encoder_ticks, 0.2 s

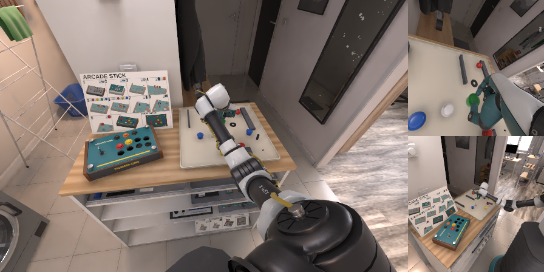R joints 36 29 78 -7 -94 55, 522 -535 99, -1 0 -100, 36 -93 0, 10, tips 18 29 107, 18 63 108, 6 45 62, -10 43 56, -22 42 51. Torso joints 364. Base. Head -38 42. Camera 71 -57 611, 57 -45 -69, -61 -79 1
2452,2380,2932,1973,984,2668,10,18,29,107,18,63,108,6,45,62,-10,43,56,-22,42,51,364,0,0,2048,1617,2526

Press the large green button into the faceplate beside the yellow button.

2528,2306,2852,1923,1035,2595,0,17,34,104,19,57,106,6,45,62,-10,43,56,-21,41,52,364,0,0,2048,1617,2526
